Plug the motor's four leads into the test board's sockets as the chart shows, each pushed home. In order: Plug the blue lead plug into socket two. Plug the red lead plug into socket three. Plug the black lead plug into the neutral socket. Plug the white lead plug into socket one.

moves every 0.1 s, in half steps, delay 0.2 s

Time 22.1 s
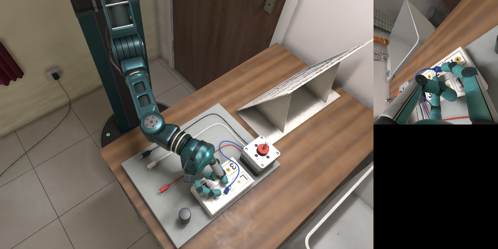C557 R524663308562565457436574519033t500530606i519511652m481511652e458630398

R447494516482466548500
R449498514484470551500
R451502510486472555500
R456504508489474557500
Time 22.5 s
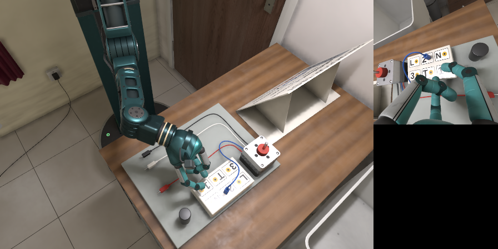C557 R512663311546579460412547492033t500530606i519511652m481511652e455630397

R460506505493478559500
R462510503497480558500
R466510501499482560500
R470514500501482560500
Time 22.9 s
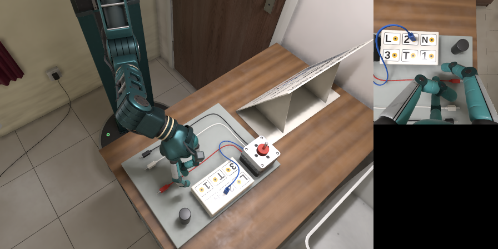C557 R503664312519590460403510477033t500530606i519511652m481511652e458628393

R472516498503482560500
R472518496505482560500
R476520496507484558500
R480520496508484555500
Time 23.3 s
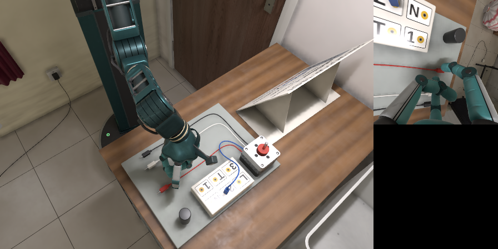C557 R496668312483591462412468463033t500530606i519511652m481511652e465624387

R484520495510486547500
R490516497509490535500
R494512498506494522500
R498508500503498510500
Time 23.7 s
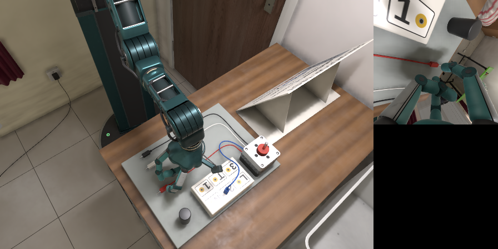C557 R491672311456583465432444452033t500530606i519511652m481511652e473618381

hold
hold
hold
R500510498498498500500
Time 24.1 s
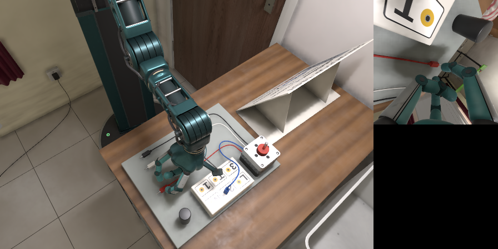C557 R491673311453581465435441451033t500530606i519511652m481511652e475617380

R500520498498498498500
R500526500
R500528500
R500520500
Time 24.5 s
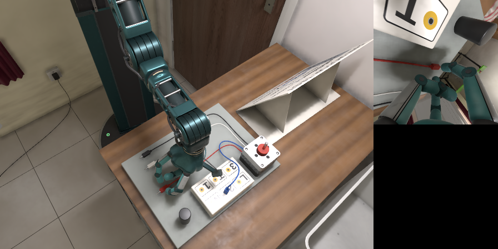C557 R491678311454581464435441451033t500530606i519511652m481511652e474617381

R500512500
hold
hold
hold
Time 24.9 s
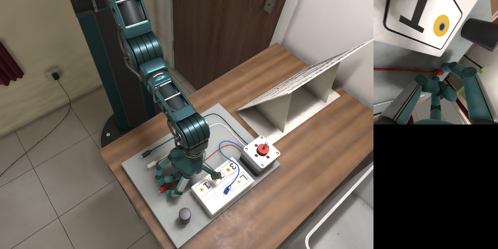C557 R491680311454581464435441451033t500530606i519511652m481511652e474617380

hold
Ri493496501m507496501
Ri485491492m515491492
Rm515491492
Ri486492491m515492491
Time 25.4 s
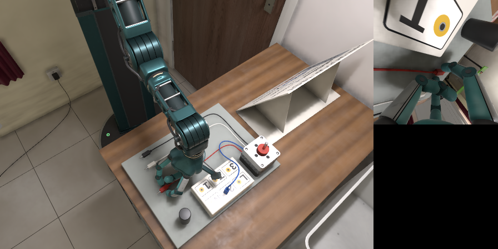C557 R491680311454581464435441451029t500530606i516510653m483510653e474617380

Ri486492491m514492491
Ri486492491m514492491
Ri486492490
Rt500499499
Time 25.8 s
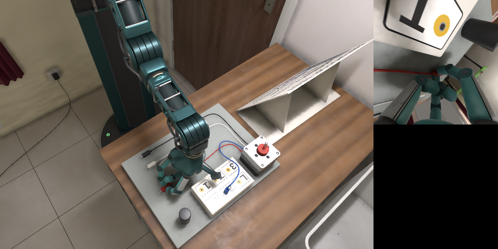C557 R491680311454581464435441451020t500530606i510506648m489507650e474617380

Rt500499498
Rt500499498
hold
hold
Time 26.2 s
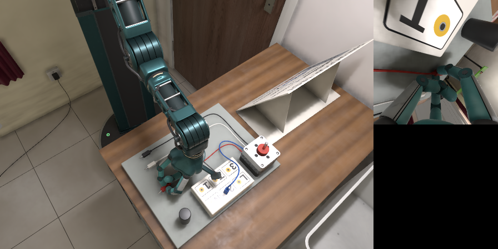C557 R491680311454581464435441451020t500529604i511506648m488507650e474617380

R500494500500500496500
R502488500499504488500
R510474499498512472500
R520460500496516456500
R530454502498520446500
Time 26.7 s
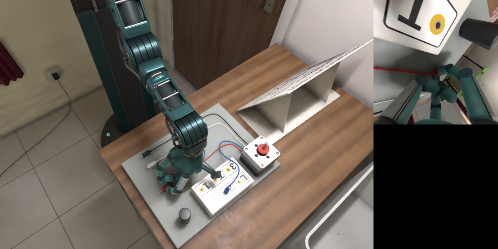C557 R492677311461585465427448455020t500529604i511506648m488507650e472619382

R538454503499522442500
R545456504501522442500
R547460506503522442500
R549466508505524439500
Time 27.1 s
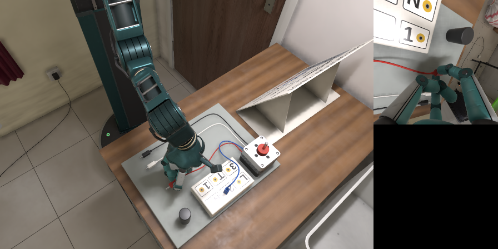C557 R500668311490594467408479466020t500529604i511506649m488507650e465623385

R551470510505524439500
R553474514507524441500
R553480516509526441500
R558488519511528441500
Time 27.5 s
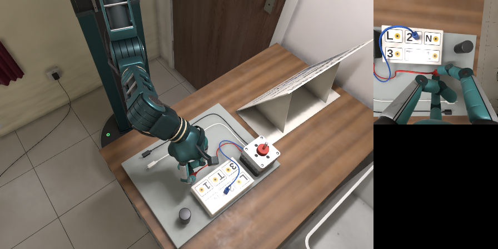C557 R513660314531590470405528486020t500529604i511506649m488507650e460627390

R560494521513528443500
R558502523514528447500
R552510522514530451500
R542518521515528459500
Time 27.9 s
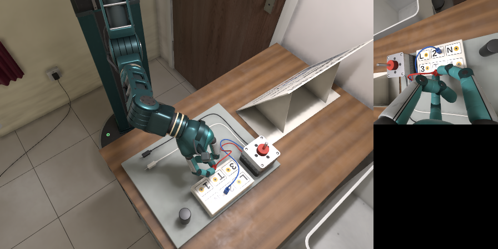C557 R525658317557576469421561507020t500529604i511506649m488507650e458631400

R527522514512522471500
R513518507507514483500
R504510502503508492500
hold
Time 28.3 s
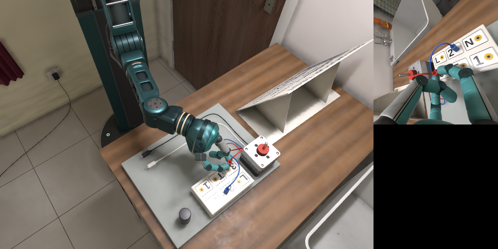C557 R534661321569563464443578526020t500529604i511506649m488507650e457633407

hold
R500500502
hold
hold
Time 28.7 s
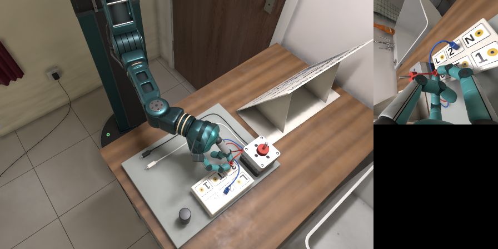C557 R534662321570562463445579528020t500529604i511506649m488507650e457633407

hold
hold
R500504498505500494500
R500508496509500491500
R500508496
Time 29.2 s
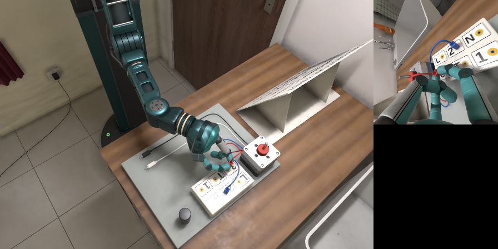C557 R534662321571561464447579529020t500529604i511506649m488507650e457633407

R500508498502500498500
R500508500
R500510500
R500512500
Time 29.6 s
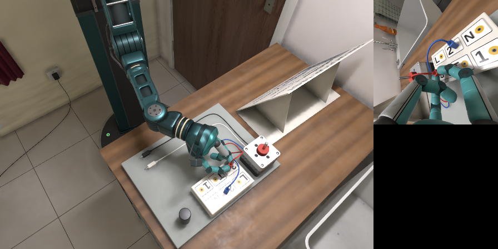C557 R534664321572560466449580532020t500529604i511506649m488507650e457633406

R500516500
R502520500
R504522500
R504522500
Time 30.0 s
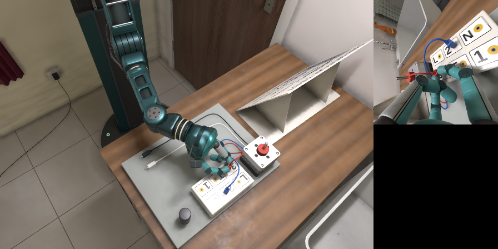C557 R534666321573559466449580531020t500529604i511506648m488507650e458632405

R504526502
R502526500
hold
Rt500500501
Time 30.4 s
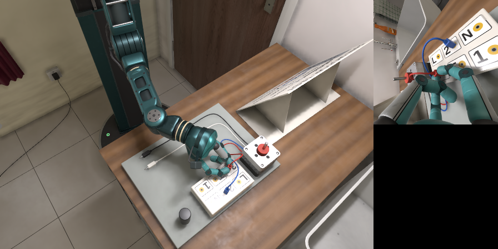C557 R534668321573559466450581531020t500529604i511506648m488507649e458632404

R502514500t500500502
R500508502
R500500502
R500498500
hold
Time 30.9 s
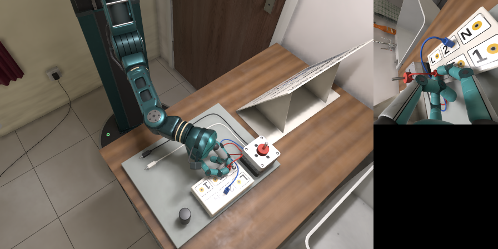C557 R534668321573560466449580531020t500529606i511506648m488507649e458632405

hold
Rt500500498i502501498m498501498
Ri507504499m493504499
hold
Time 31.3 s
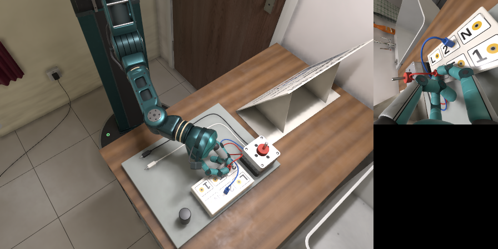C557 R534668321572560466449580532020t500529606i511506648m488507649e458632405

Rt500500501i507504499m493504499
Rt500500502i506504502m495503502
Rt500500502i503501504m499501503
Ri498499503m502499503
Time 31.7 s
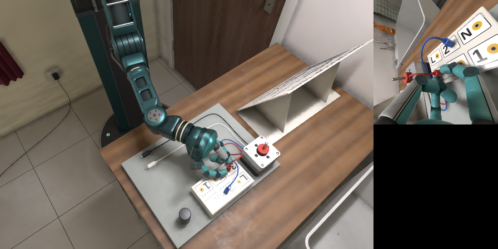C557 R534668321572560466449580532031t500529605i518510646m481511648e458632405

Ri497498503m502499503
Ri499499502
hold
hold
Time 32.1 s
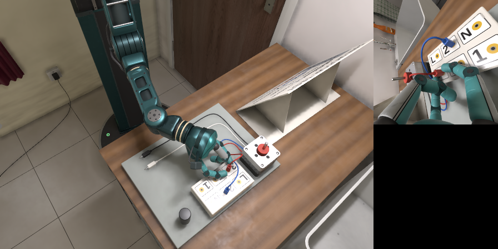C557 R534668321572560466449580532032t500529606i518511651m480511652e458632405

R498498502498496504500i500500501
R494494504495492508500
R481492512489482519500m501500500
R464494521484472529500
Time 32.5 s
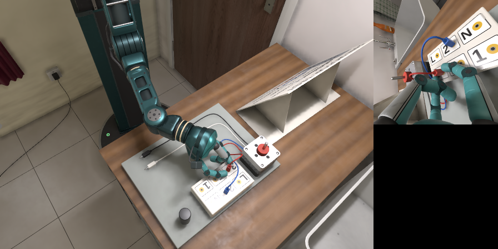C557 R533667321572561467446579529032t500529606i519511653m481511653e458632405

R450496526481468540500
R442498531480468546500
R436502529480470550500
R434504527482472554500
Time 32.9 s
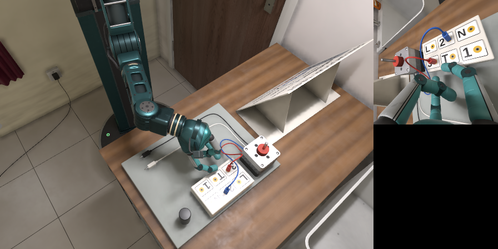C557 R521667327556578472419559501032t500529606i519511653m481511653e455633407

R434504527482474556500
R434506525484476555500
R434506523487480557500
R435506521489482559500
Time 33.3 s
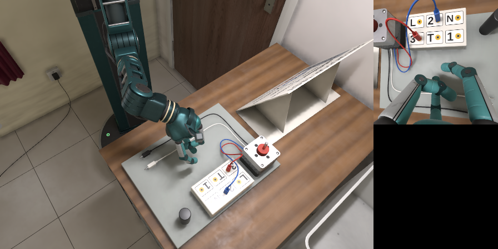C557 R506668333527591468405521479032t500529606i519511653m481511653e454634409

R435508519491482561500
R437508517493482561500
R441510515495484561500
R443510513497484560500
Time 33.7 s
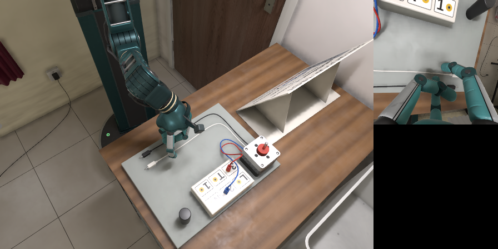C557 R490670337490592463409477467032t500529606i519511653m481511653e455634410

R446512508499486560500
R452514508501488558500
R466512505502488548500
R480510504503492538500
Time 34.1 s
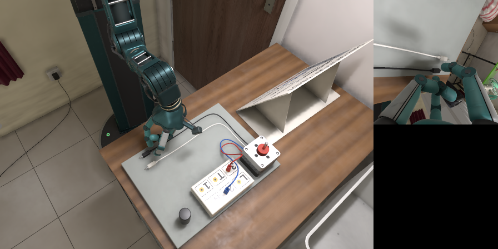C557 R478672339456580459431441459032t500529606i519511653m481511653e458634410

R490508501502496524500
R496506500501498510500
hold
hold
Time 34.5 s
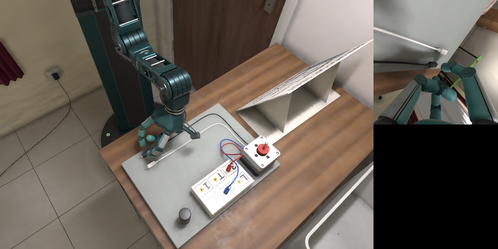C557 R476674339446573458442432456032t500529606i519511653m481511653e461633409

hold
R500510500502498502500
R498518500
R498526500
R500528500
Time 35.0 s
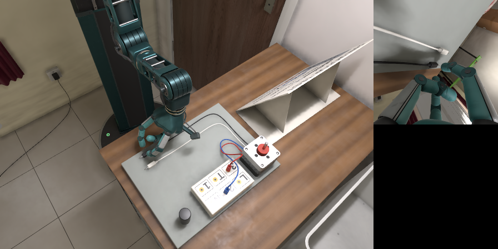C557 R475675339446573459443432455032t500529606i519511653m481511653e461633409

R500522502
R500512500
R500504500
hold
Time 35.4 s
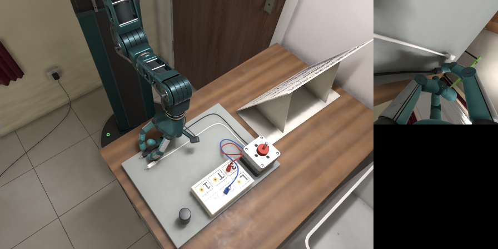C557 R475680339446573459443432455032t500529606i519511653m481511653e460633409

hold
hold
Ri489494497m510494497
Ri485491492m515491492
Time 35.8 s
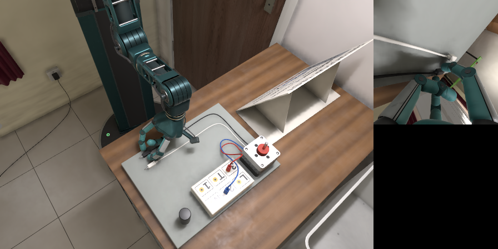C557 R475680339446573459443432455032t500529606i519511653m481511653e460633409

Ri485491492m515491492
Ri486492491m514492491
Ri486492491m514492491
hold
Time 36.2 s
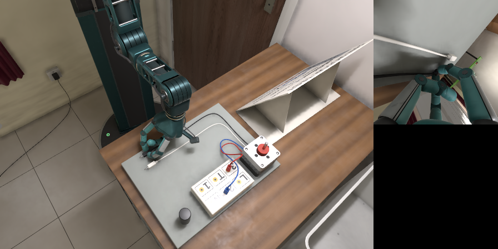C557 R475680339446573459443432455021t500529606i512507650m488507650e460633409

Rt500500498
Rt500500497
hold
Rt500500499
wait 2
R504494496498502496500
R509486489497506488500
R524472472494512474500
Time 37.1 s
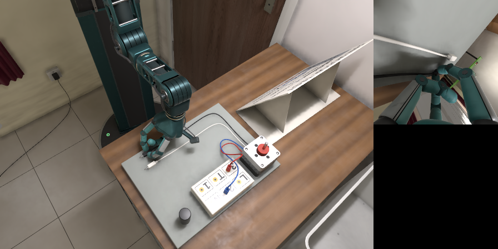C557 R476680339446573458442432455020t500529603i512507650m489507649e460633409

R538464455491518461500
R550460444490522453500
R557458437492524446500
R559460437494526444500
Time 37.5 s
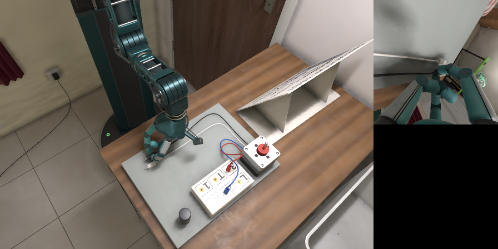C557 R484673330462583460421448468020t500529603i512507650m489507649e461632404

R557464439496526444500
R554470444498526446500
R552474448500528446500
R552478452501530444500
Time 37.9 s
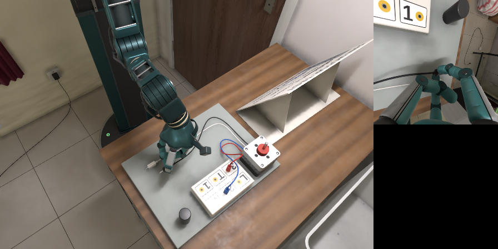C557 R497665317491592462402485487020t500529603i512507650m489507649e461629395

R548480454502530446500
R547484456502530448500
R543488460504532448500
R541494465504532448500
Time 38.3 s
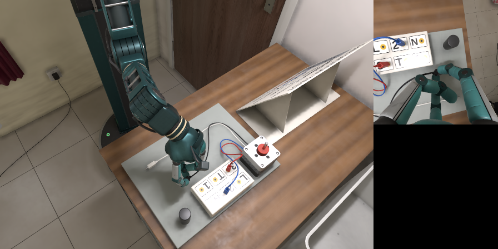C557 R508661308516591463402520507020t500529604i512507650m489507650e460627391

R538498469504534450500
R532504475504536450500
R528508480504534454500
R521512486505528461500
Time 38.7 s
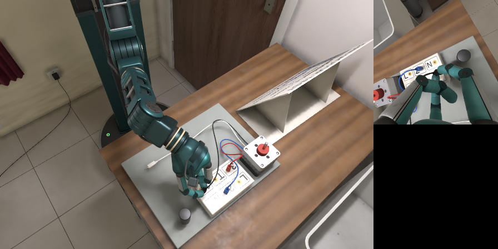C557 R517659300540582459422554531020t500529603i512507650m489507649e460628392

R511514493504522472500
R504512498503514484500
R502506500499508492500
hold
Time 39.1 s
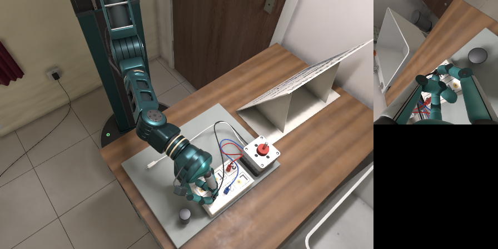C557 R521661297552571453446570547020t500529603i512507650m489507649e460629394

hold
hold
hold
hold
R498506500
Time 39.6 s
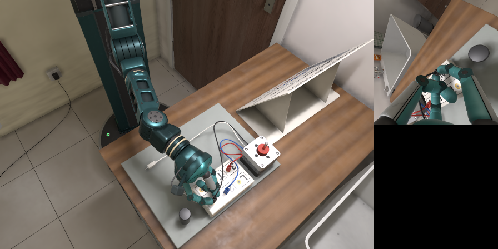C557 R521662297552570451448571547020t500529603i512507650m489507649e460629395

R496510502500500498500
R498510500
R500508500
R500508500
R500512500
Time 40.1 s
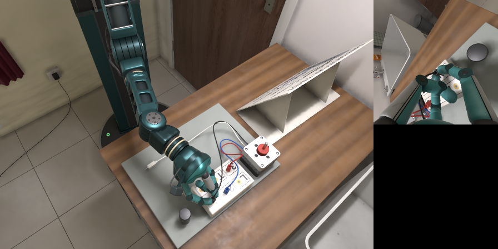C557 R521663297553570451449572548020t500529603i512507650m489507649e460629395

R500514500
R500516500
R502520500
R502524500
